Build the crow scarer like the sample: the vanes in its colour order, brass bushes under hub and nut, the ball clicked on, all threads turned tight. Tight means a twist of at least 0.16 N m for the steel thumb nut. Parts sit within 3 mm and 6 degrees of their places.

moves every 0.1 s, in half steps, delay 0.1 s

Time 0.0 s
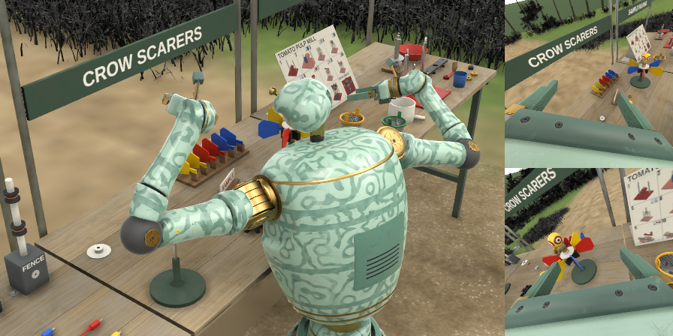C531 R592747784411532531539522589110e668763709 L463695657486531594590543500110e442727560

hold
R502496499 L501496498
R501490498e498496501 L501490498e503490495
R501480498e499490502 L501480498e506480492
R501470498e501480502 L503472497e507472490
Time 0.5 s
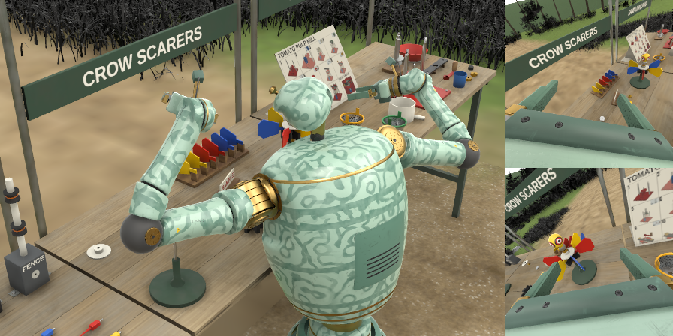C531 R592746784411532531539522589110e668763709 L463693657486531594590543500110e442726560

R501464498e501472502 L503466497e511462486
R501456498e502462501 L501456498e514452483
R501452498502500501500e503460503 L501450496502500501500e519446480
R500448500e501458504 L501448498e521442479
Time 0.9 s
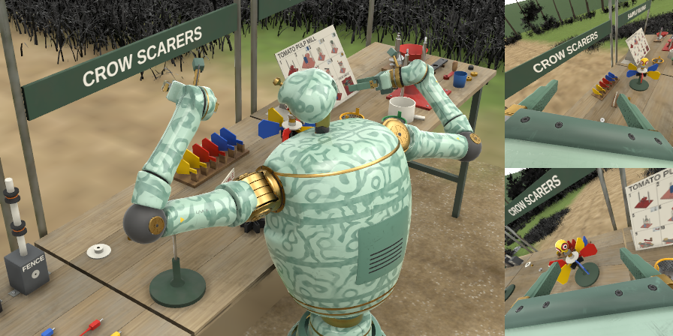C531 R592737783411532531539522589110e668757710 L463684656486531594590543500110e445717557

R500452500500500500500e503454503 L502452499500500500500e516444483
R502456499e504454501 L500458500e513448488
R500460500e504458499 L500460500e511454488
R500462500e502460499 L500462500e511456488
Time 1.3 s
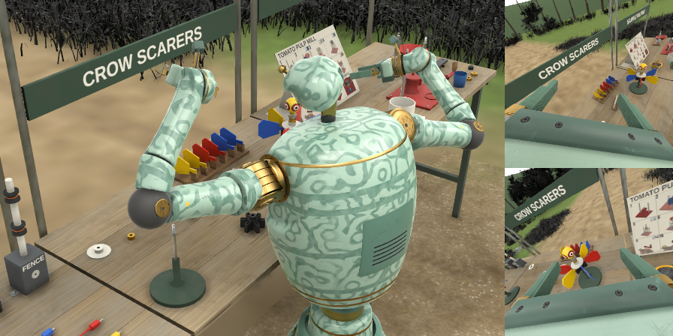C531 R592725783410531531539521590110e669745710 L463673656486531594590543500110e449702552

R500460500e502460499 L500460500e511454488
R502460499e504460499 L501460498e511454488
R501464498e503460497 L501462498e511456488
R500462500e504460499 L500462500e509456489
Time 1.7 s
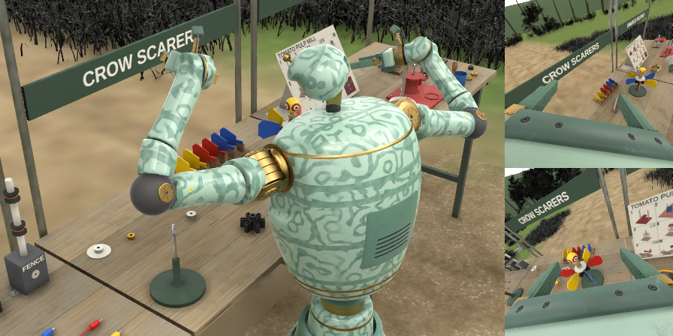C531 R592717783410531531539521590110e670736710 L463664656486531594590543500110e452691550

R500462500e502460499 L500464500e510456491
R500462500e502460499 L500462500e509456489
R500460500e502458499 L500458500e511450488
R500456500e502454499 L500456500e512448490
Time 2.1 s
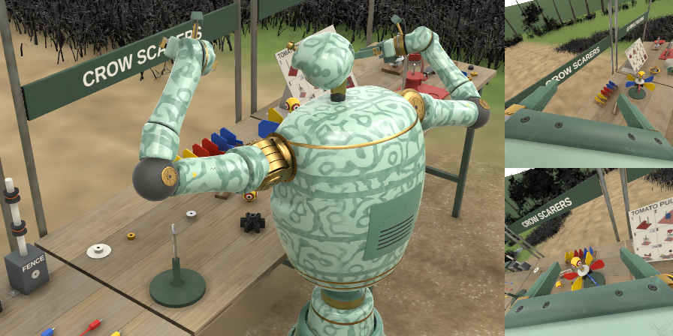C531 R592709783410531531539521590110e670729710 L463657656486531594590543500110e454684548

R500460500e504456499 L500460500e510452491
R500464500e502460499 L500462500e510456491
R500464500e502460499 L500462500e508456491
R500460500e502458499 L500460500e508454491
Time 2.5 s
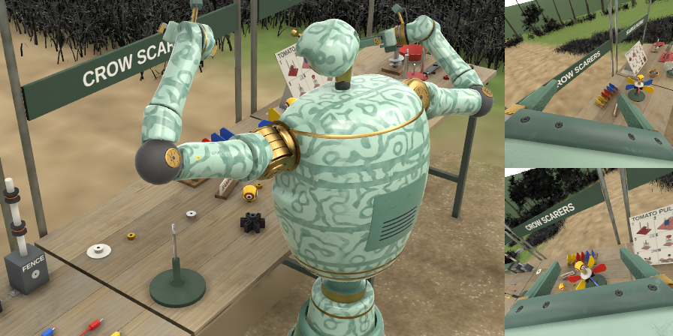C531 R592701783410531531539521590110e671719710 L463648656485531594590543500110e456673546

R500458500e502456499 L500460500e508452493
R500460500e502458499 L500462500e508452493
R500460500e502458499 L498460501e508452493
R500462500e502458499 L498460501e508452493
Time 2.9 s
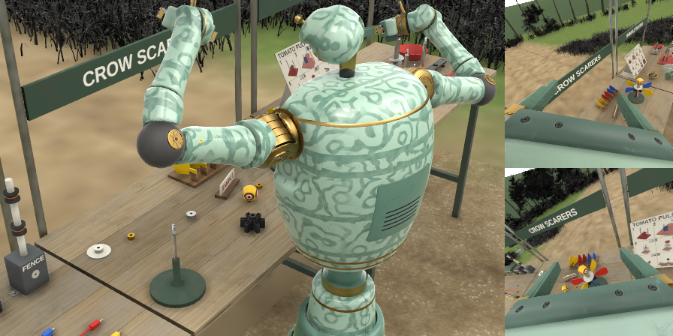C531 R592691784410531531539521590110e671707710 L463638656485531594590543500110e459660544

R500464500e502460499 L500462500e507454494
R500458500e500458500 L500460500e507452494
R500458500e500456500 L500458500e507450494
R500460500e500456500 L500460500e507450494
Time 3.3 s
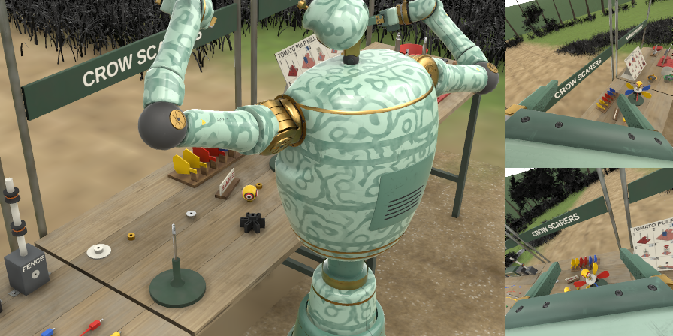C531 R592683784410531531539521590110e671701710 L463631657485531594590543500110e460652543

R500468500498500499500e501460498 L500468500499500498500e503458495
R500478500e499472498 L498476501e503468497
R500484500e500486500 L498486501e503480497
L500494500
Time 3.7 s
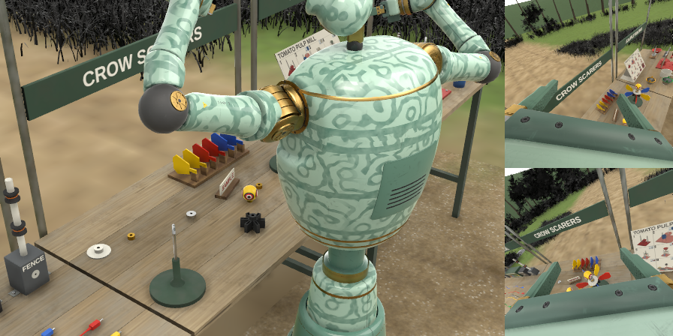C531 R592677784411532531539522589110e671692709 L463625657486531594590543500110e461642542

hold
R500498500
hold
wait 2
B500500505
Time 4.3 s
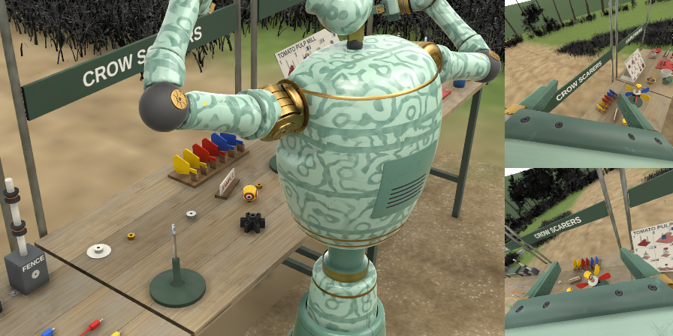C531 R592677784411532531539522589110e671692710 L463624657486531594590543500110e461641542

B501500514
B501500524
B501501534
B502501544
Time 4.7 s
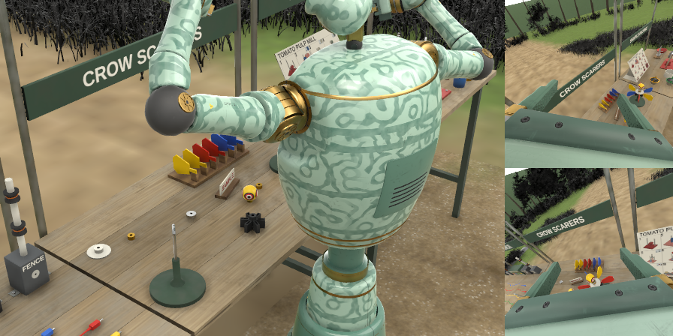C531 R580677785409532525533522592110e664692717 L460624650479531593590543506110e467641535

B503501552
B503501559
B503501566
B503501572
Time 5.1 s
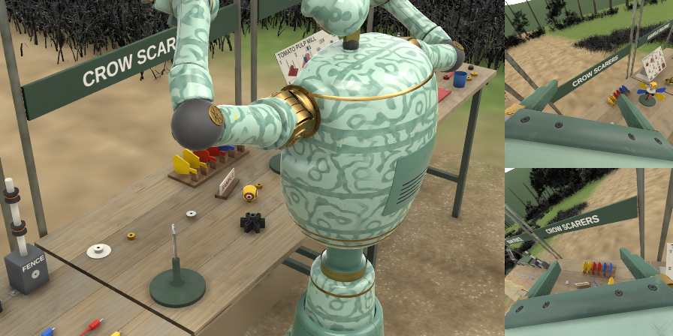C531 R554677786406532510518522596110e651692729 L456624634465531588588543520110e477641523

B503502575
B503502577
B503502578
B503501576
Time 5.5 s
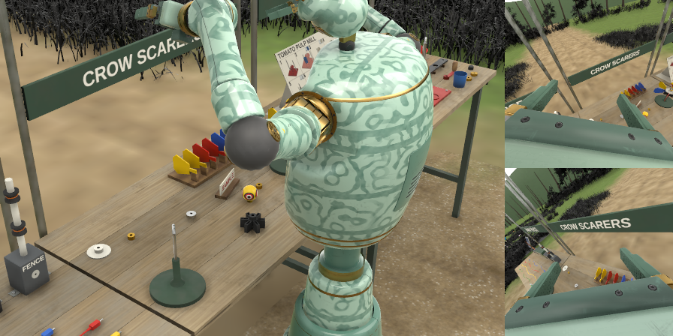C531 R510677777407532485493522597110e615691749 L455624605443531576580543542110e508642503

B503501576
B503501572
B503501569
B503501562
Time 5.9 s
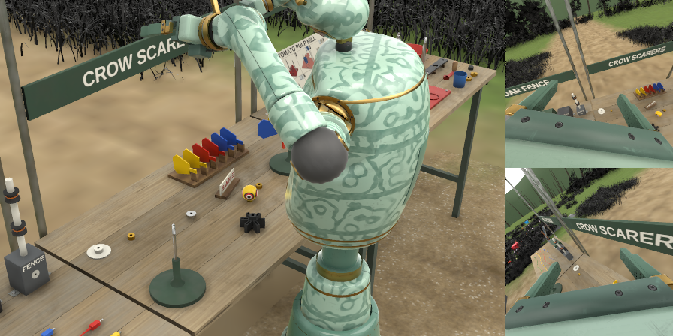C531 R479677764411532467473522594110e591691756 L460624584429531564570543557110e528642495

B503501555
B502501545
B501501537
B501501527
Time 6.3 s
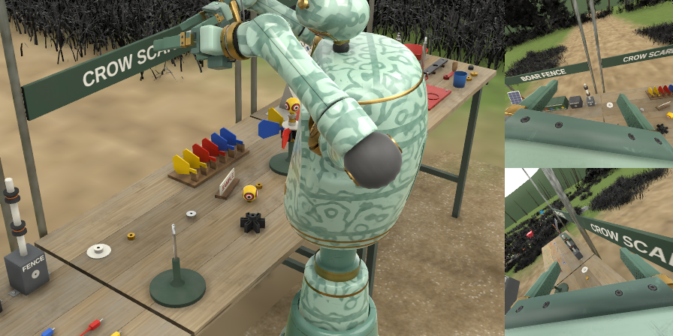C531 R456677748418532454459522588110e567691759 L466624568420531552560543567110e550642491

B501500517
hold
hold
hold
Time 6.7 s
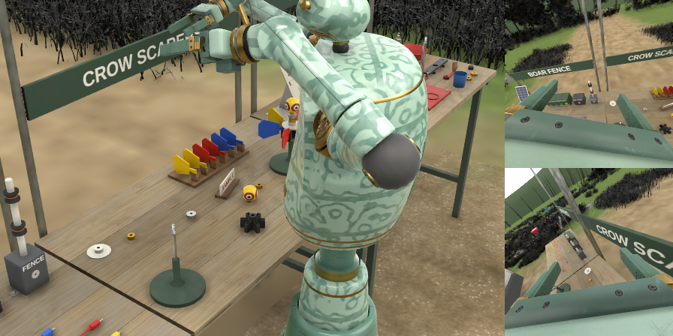C531 R451677744420532450455522587110e559691759 L468624564418531548557543570110e557641490

hold
hold
hold
hold
